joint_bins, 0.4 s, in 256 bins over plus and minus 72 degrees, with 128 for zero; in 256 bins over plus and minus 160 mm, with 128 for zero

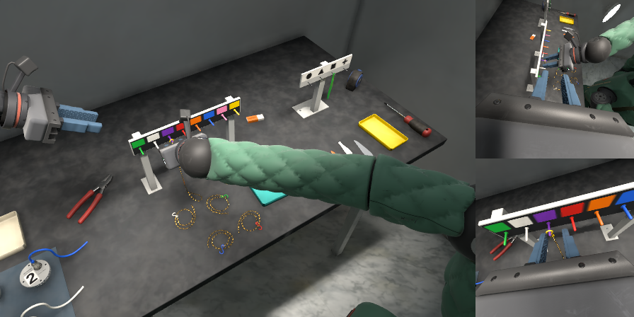R joints 159 -12 -102 90 -69 37 66, 452 525 183, 54 60 -59, 74 -67 0, 29. L joints 51 133 -16 95 -13 87 -41, 318 620 364, 58 -58 -57, -71 -71 0, 26. Torso joints 176. Camera -78 190 845, 62 19 -76, 29 -96 0

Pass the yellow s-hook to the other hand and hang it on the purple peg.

126 131 132 131 122 132 132 68 128 128 128 128 128 128 128 61 127
